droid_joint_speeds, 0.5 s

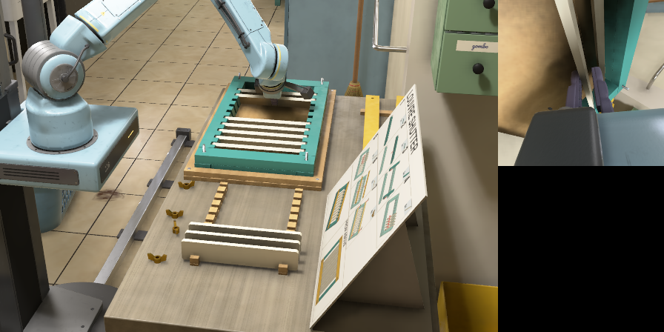R joints -45 53 -46 108 65 85 104, 540 244 45, 0 64 -77, 0 77 64, 15. Torso joints 512. Base. Camera 752 -1459 773, -14 87 -47, 99 16 0

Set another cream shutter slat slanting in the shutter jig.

[0.06, -0.08, -0.02, 0.03, -0.11, 0.03, -0.02, 0.78, 0.000, 0.000, 0.000, 0.000]
